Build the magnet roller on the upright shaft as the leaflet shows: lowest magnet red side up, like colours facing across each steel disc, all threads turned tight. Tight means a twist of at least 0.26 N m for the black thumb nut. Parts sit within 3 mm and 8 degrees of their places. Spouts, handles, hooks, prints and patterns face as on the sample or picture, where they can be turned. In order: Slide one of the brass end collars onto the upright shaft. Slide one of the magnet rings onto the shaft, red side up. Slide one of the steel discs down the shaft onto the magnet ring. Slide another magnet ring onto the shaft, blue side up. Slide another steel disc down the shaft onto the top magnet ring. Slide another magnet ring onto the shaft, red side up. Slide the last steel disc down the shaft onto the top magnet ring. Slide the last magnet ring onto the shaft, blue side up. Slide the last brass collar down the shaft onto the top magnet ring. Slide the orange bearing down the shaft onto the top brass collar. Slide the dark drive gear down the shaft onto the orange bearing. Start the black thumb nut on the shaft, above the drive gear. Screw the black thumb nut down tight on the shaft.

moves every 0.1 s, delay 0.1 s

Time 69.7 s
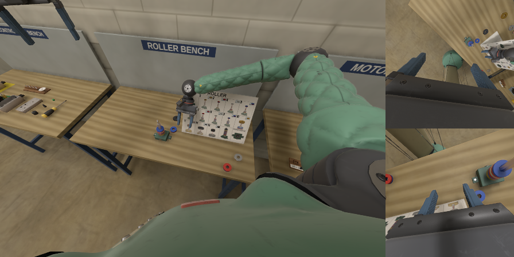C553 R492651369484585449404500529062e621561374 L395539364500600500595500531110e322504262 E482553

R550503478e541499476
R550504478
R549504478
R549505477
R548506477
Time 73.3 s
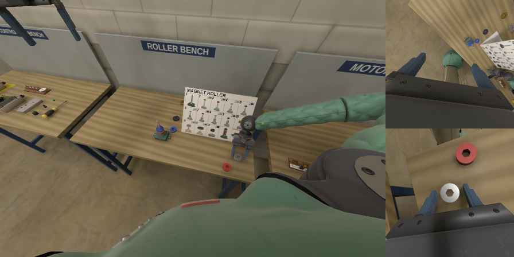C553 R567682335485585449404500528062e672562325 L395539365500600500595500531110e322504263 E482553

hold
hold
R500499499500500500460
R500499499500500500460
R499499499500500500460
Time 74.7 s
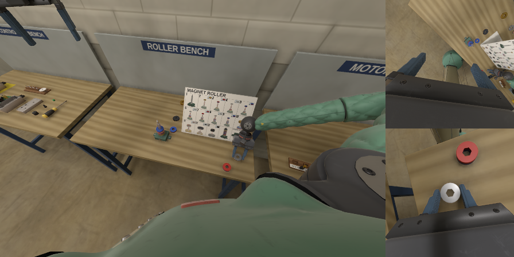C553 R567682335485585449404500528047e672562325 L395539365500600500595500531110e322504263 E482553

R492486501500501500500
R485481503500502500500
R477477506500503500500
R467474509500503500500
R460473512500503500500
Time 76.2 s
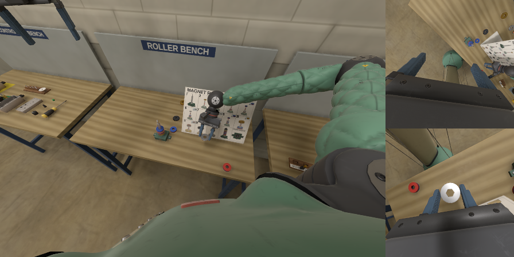C553 R511650352477585452411501545047e639560362 L395539364500600500595500531110e322504263 E482553

R451481515500504501500e458497530
R452481514500504501500
R452481515501504500500
R450482514501504500500
R451484514500504501500e454497523
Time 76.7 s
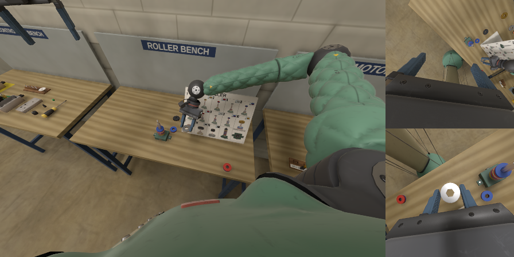C553 R485641361473585455414501551047e618558376 L395539364500600500595500531110e322504262 E482553

R451485515500504501500
R452485515500504500500
R455488513500504500500
R461492512501504501500
R467495510501503501500
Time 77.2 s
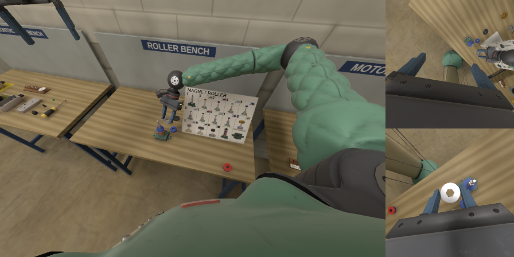C553 R459634368470585456418501557047e597556384 L395539364500600500595500531110e323504262 E482553

R474498508500502500500e471504508
R479502506500502500500e473503507
R487506504e483507504
R495507501e490510502
R499503501500501501500
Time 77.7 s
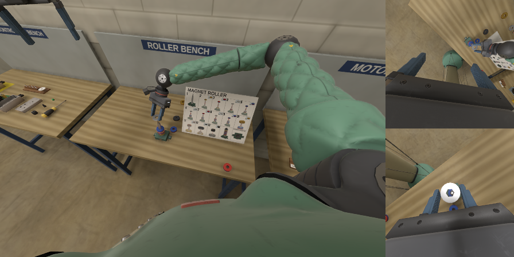C553 R448636372469585457420501560047e587557387 L395539364500600500595500531110e323504262 E482553

hold
hold
hold
hold
hold
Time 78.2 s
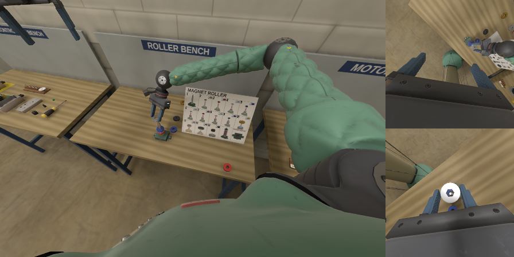C553 R447637372468585458420500561047e587558387 L395539364500600500595500531110e323504262 E482553

R503498499
hold
R503498500
hold
hold
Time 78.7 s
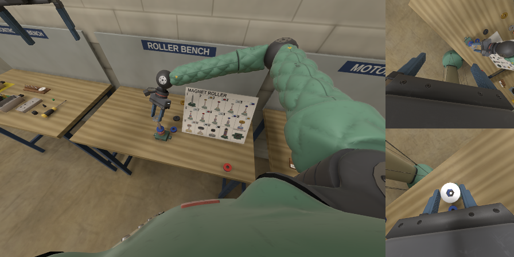C553 R448637372468585458420500561047e588558387 L395539364500600500595500531110e323504262 E482553

hold
R501506499
R502513498501500499500
R502519498
R501519499
R502518499
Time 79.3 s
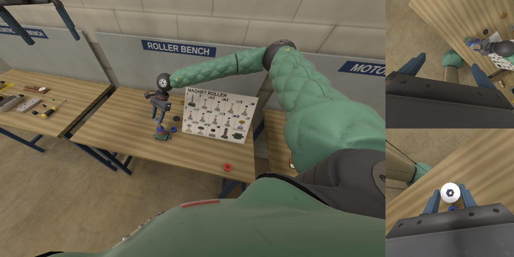C553 R448643372469585458420500561047e586561387 L395539364500600500595500531110e323504262 E482553

R502515499
R501516499e494513500
R501519499e493514500
R501520499e492514500
R501519499e492514500
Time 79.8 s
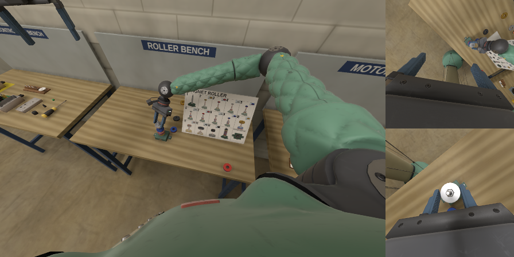C553 R448654372469585458420500561047e585567386 L395539364500600500595500531110e323504262 E482553

R502515499e492512500
R502510499
R501504499
hold
hold
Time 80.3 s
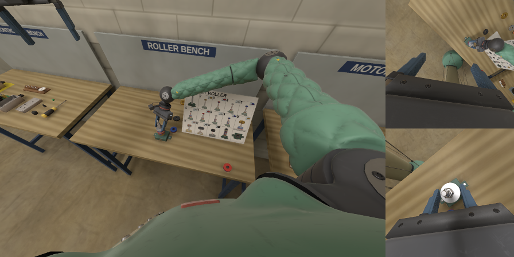C553 R448660372469585458420500561047e584569386 L395539364500600500595500531110e323504262 E482553

hold
R501500499500500500515
hold
hold
hold
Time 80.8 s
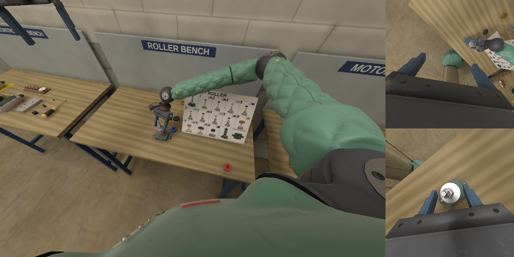C553 R448660372469585458420500560062e584569386 L395539364500600500595500531110e323504262 E482553

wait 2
R507495502
R513492505500499501500
R522490505
R531491503500498500500
R541493500500498500500
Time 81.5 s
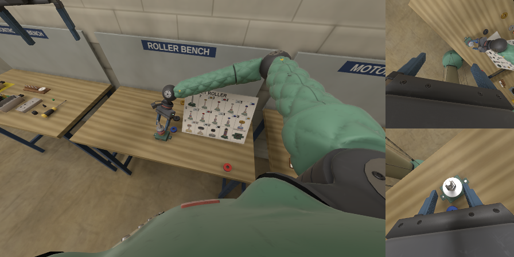C553 R454657374468585458420500560062e593568385 L396539364500600500595500531110e323504262 E482553

R548494496500498500500e537496489
R552496491500498500500e542495486
R552497488500497500500e541498484
R553499484500497500500e540499482
R552500482500497500500e540500480
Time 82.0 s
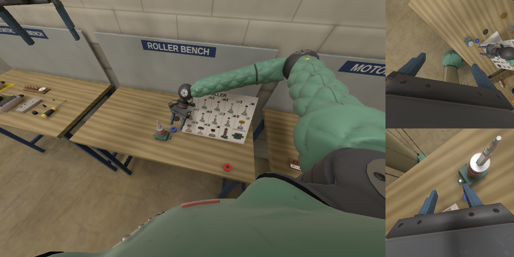C553 R479655371470585457417499556062e616564376 L395539364500600500595500531110e322504262 E482553

R551501479499497500500e539498479
R549502477499497500500
R548501475500497500500
R547502473500497499500
R545503471
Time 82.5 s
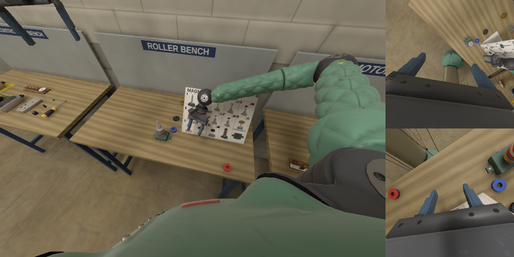C553 R505657359472585455415499552062e638563362 L395539364500600500595500531110e322504262 E482553

R544504469499498500500
R542505468500497500500e530498473
R541505466500497500500e528498472
R540506463500497500500e528498470
R538507462499497500500
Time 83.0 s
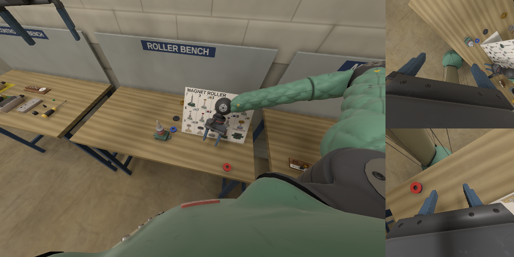C553 R528659343474585454412499548062e658562345 L395539364500600500595500531110e322504263 E482553

R534509463500497499500
R530510464500497499500
R525510467
R520511472499499500500
R514511478500498500500
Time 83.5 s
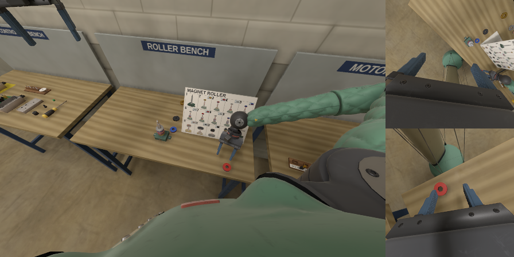C553 R544665326476585453410499545062e669563330 L395539365500600500595500531110e322504263 E482553

R510512483
R506511489
R503509494
hold
hold
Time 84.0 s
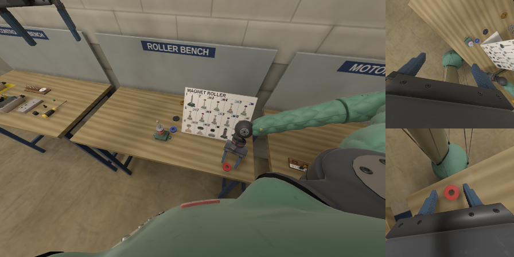C553 R548671319477585452410499543062e670564328 L395539365500600500595500531110e322504263 E482553

hold
hold
R499499498
R498499498
R498499499
hold
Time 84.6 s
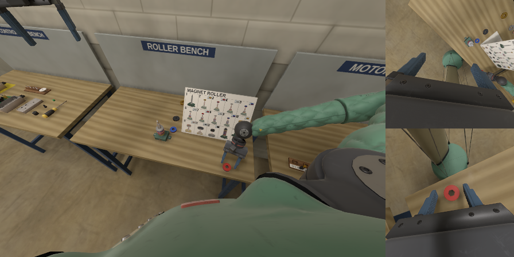C553 R548671319477585452410499543062e670564328 L395539365500600500595500531110e322504263 E482553

hold
hold
R500506498500499500500
R500514499500499499500e490504515
R499519499
R499518499
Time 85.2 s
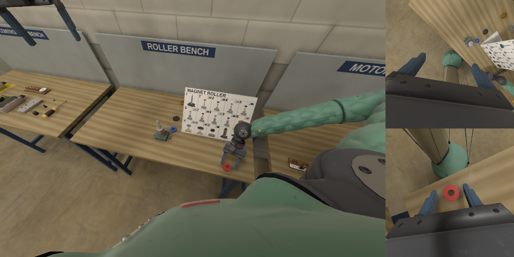C553 R548676320478585452409500542062e667565332 L395539365500600500595500531110e322504263 E482553

R500516498
R500511498
R500505498
R500501499
hold
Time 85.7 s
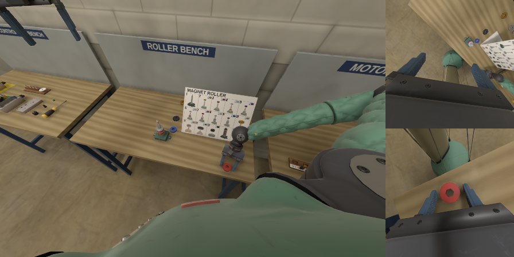C553 R548682319478585452409500542062e666568333 L395539365500600500595500531110e322504263 E482553

R499499499500500500460
R499499499500500500460
R499499499500500500460
R499498499500500500490
R500498499500500500490
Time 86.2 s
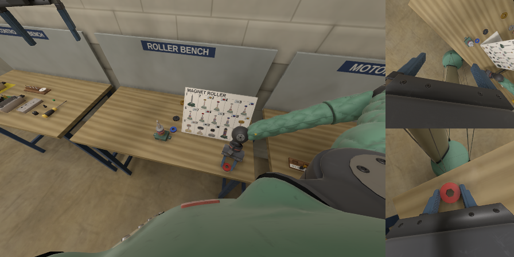C553 R548682319478585452409500542047e666568333 L395539365500600500595500531110e322504263 E482553

R500499499500500500490
hold
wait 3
R497492500
R493485502500501500500
R486480505500502500500
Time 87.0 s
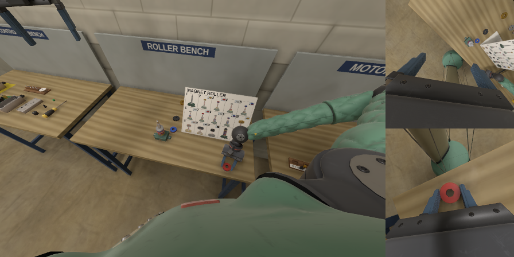C553 R547681320478585452409500542047e666567333 L395539365500600500595500531110e322504263 E482553

R479476509500503500500
R470473514500504500500e485496522
R464472518500504500500e478497529
R458472521500504500500e474499533
R457473521500505500500e471499533
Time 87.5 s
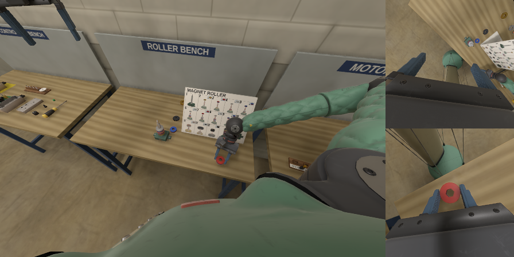C553 R533668327475585453412500548047e658565344 L395539365500600500595500531110e322504263 E482553

R456474522501505500500e469497534
R457475521501505501500e468497532
R457476521500505501500e466496532
R457476522500505500500e465497531
R455477523500505500500e462498531
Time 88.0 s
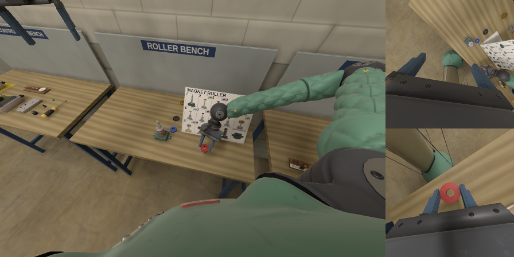C553 R510655339471585456417500556047e642563359 L395539364500600500595500531110e322504263 E482553

R455478522500504500500e461497530
R455478522500505501500e460495528
R455478523501505501500
R455479523501505501500
R455480523500505500500
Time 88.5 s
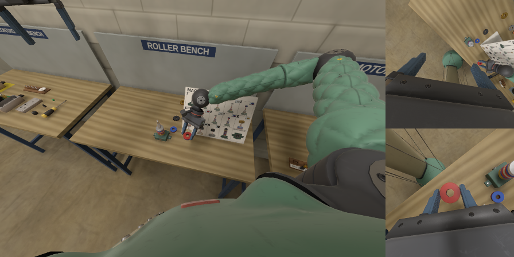C553 R487644351467585459422500562047e624560372 L395539364500600500595500531110e322504262 E482553

R454481523500505500500
R455482523501505500500e456494521
R456484522501505500500
R458486522500504501500
R463490519500504501500
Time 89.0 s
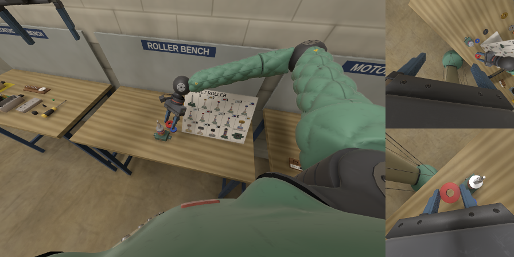C553 R463636364464585462428501569047e603557382 L395539364500600500595500531110e323504262 E482553

R468493517501504501500
R474497514501503500500
R481502510500502500500
R489506506e484507504
R495507503e488504503
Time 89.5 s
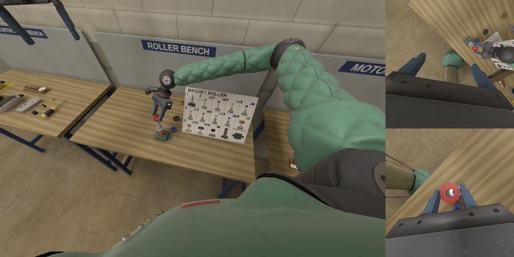C553 R448635371462585463431501573047e592558386 L395539364500600500595500531110e323504262 E482553

R500504500501501500500e494506501
Re495505501
hold
R501499499
hold
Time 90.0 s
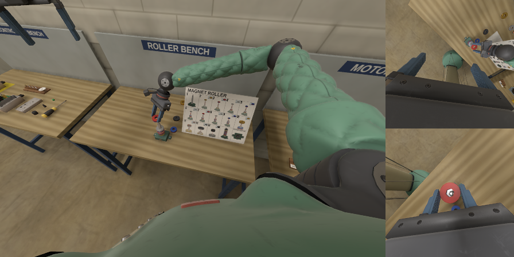C553 R447637372462585464432500573047e591558386 L395539364500600500595500531110e323504262 E482553

hold
R503498499
R504498500
hold
hold
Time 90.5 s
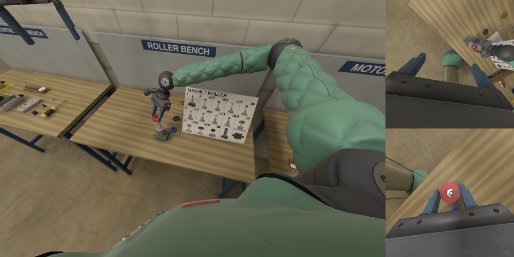C553 R448637372462585464432500573047e591558386 L395539364500600500595500531110e323504262 E482553

hold
hold
R501505499499501501500
R501512499
R501517499
